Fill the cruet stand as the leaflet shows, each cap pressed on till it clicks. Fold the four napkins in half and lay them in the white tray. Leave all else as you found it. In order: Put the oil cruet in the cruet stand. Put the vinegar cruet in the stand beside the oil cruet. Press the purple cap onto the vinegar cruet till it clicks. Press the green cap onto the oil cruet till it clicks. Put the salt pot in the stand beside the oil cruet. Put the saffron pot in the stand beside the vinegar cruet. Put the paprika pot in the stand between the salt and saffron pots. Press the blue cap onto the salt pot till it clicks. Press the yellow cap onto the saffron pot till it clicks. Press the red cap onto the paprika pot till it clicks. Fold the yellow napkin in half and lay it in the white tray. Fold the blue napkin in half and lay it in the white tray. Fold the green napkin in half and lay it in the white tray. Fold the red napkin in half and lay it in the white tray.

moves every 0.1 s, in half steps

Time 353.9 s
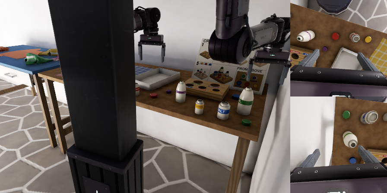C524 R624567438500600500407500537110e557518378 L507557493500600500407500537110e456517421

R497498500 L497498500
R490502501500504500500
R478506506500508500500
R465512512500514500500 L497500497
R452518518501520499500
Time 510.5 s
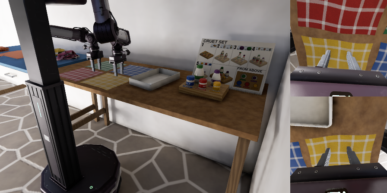C524 R455592544500600500446500416046e457517462 L412592572500600500554500584046e333518542

L499498498
hold
hold
hold
hold
L502500499
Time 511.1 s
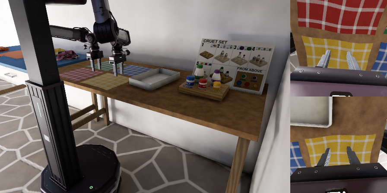C524 R455592543500600500446500416046e457517461 L412592572500600500554500584046e333518542

R498498497
hold
L499498498
hold
R499506498 L499504498
R498516497500502500500 L499516496500502500500
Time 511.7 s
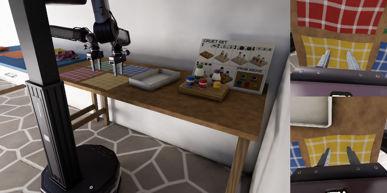C524 R454593543500600500446500416046e458517461 L412593571500600500554500584046e333518543

R498528494 L499530496
R499542491500504500500 L499542496502504499500
R499542491 L499542496
R498532494502502499500 L499532496
R499522496 L499520498
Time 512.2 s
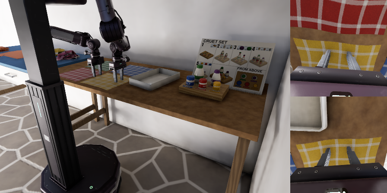C524 R454603542500600500443500418046e464515462 L412603571500600500556500583046e333517550

R498516497 L499516498
R499512498 L499512498500502500500
R499508498 L499508498
R499504498 L499504498
L499502498
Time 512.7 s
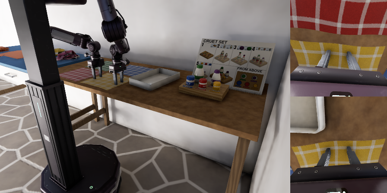C524 R454606541500600500443500418046e466515462 L412606571500600500557500582046e333517551

hold
hold
R500500500500500500497 L499500498500500500497
R500500500500500500508
hold
R499500498500500500497 L499500498500498500497
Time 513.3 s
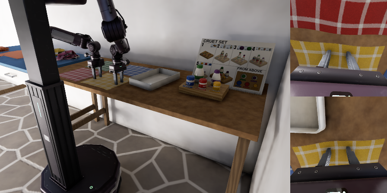C524 R454606541500600500443500418043e465515463 L412606570500600500557500582040e333517551

hold
L499500498500500500497
hold
L499500498500500500497
hold
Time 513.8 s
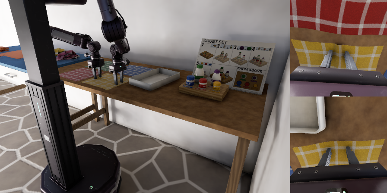C524 R454606541500600500443500418041e465515463 L412606570500600500557500582034e334517551

R499500498500500500497 L498500501500500500497
hold
R499500498500500500497 L499500498500500500497
hold
R499500498500500500497 L499500498500500500497
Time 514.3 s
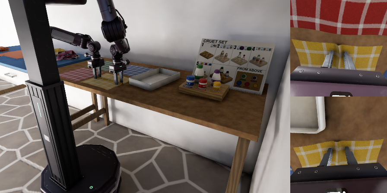C524 R454606541500600500443500418033e465515463 L412606571500600500557500582026e334517551

hold
R499500498500500500497 L499500498500500500497
hold
R499500498500500500497 L499500498500500500497
hold
